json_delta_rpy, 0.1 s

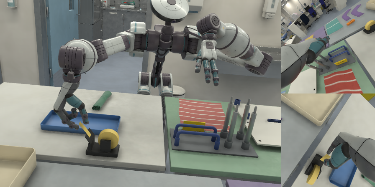R 986 -423 943, 4 56 -82, -6 -82 -57, 10, tips 22 36 153, 23 80 155, 9 54 93. L 761 94 1079, 0 0 -100, -100 -2 0, 35, tips 72 -128 92, 38 -177 119, 6 -189 125. Base. Camera 1891 -270 1459, -92 7 -39, 4 100 8

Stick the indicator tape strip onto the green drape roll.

{"right": {"grip": 0.05, "thumb": {"thumb_x": 0.1, "thumb_y": 1.2, "thumb_z": 0.0}, "index": {"index_x": 1.2, "index_y": -2.4, "index_z": 0.1}}}
